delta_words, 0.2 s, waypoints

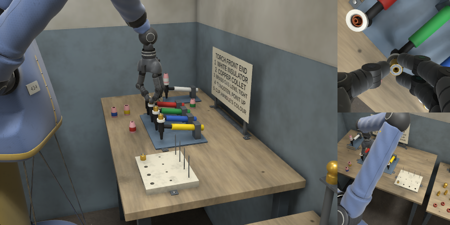R -91 472 1357, -1 100 1, 87 1 -49, 8, tips 0 -16 176, 15 14 177, -15 14 177. Base. Camera 611, -1 37 93, 100 2 0

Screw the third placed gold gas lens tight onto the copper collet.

R right 1 away 1 cw 47 close 8t500514494i500491497m500491497 B500500500
